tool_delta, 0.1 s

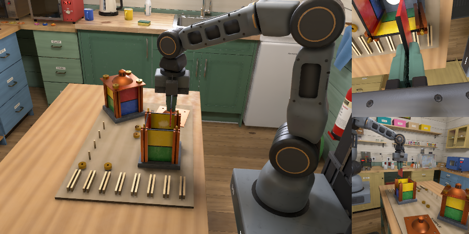R 7 411 748, 0 100 0, 100 0 -3, 3. Base. Camera 649, 3 52 86, 100 -5 0

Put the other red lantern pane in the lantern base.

R506503500500500501497 B500500500
